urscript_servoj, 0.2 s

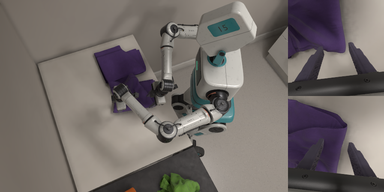R joints 112 -16 -105 85 -81 80 -99, 388 127 875, 26 -10 -96, -28 95 -17, 61. L joints 96 36 -91 77 -82 83 -122, 571 180 889, 8 -16 -98, -27 95 -18, 63. Torso joints 277. Base. Camera 451 808 2243, -2 -46 -89, -100 -8 6
servoj([1.9484, -0.2806, -1.8244, 1.4781, -1.4195, 1.3978, -1.7351]) # right
rq_move(134) # right
servoj([1.6692, 0.6231, -1.5932, 1.3503, -1.4366, 1.4534, -2.1363]) # left
rq_move(130) # left
set_torso([0.277])
set_base([0.000, 0.000, 0.0000])

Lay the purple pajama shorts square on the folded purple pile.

servoj([1.9482, -0.2812, -1.8245, 1.4772, -1.4190, 1.3984, -1.7365]) # right
servoj([1.6675, 0.6229, -1.5935, 1.3505, -1.4374, 1.4517, -2.1363]) # left
rq_move(131) # left
